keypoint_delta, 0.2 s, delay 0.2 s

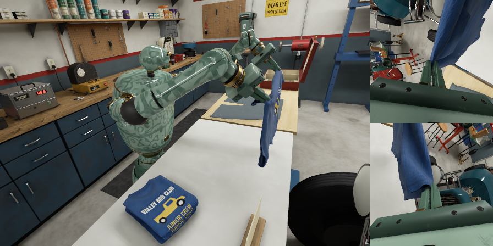R 241 223 577, 78 61 15, 62 -71 -34, 3. L 439 219 943, 62 70 -34, -62 71 33, 5. Base. Camera 631, -4 45 89, 100 8 0

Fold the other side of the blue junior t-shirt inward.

R501499499503497499497504502 L500499500504497499498504502 B500500500
